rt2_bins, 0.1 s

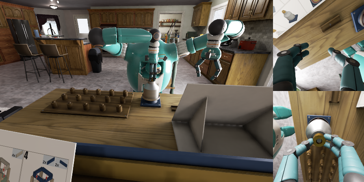R 339 -18 165, 1 -1 -100, 100 -1 1, 24, tips 0 -21 145, 12 22 146, -12 20 146. L 422 265 205, 1 0 -100, -65 -76 0, 52, tips 0 35 146, 12 -34 147, -12 -34 147. Base. Camera 1097 -114 423, -91 0 -42, 0 100 0

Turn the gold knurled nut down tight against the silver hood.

0 128 128 128 128 128 86 236 128 128 128 128 128 128 128 128 128 128 128 128 128 128 128 148 128 128 128 128 128 128 128 128 128 128 128 128
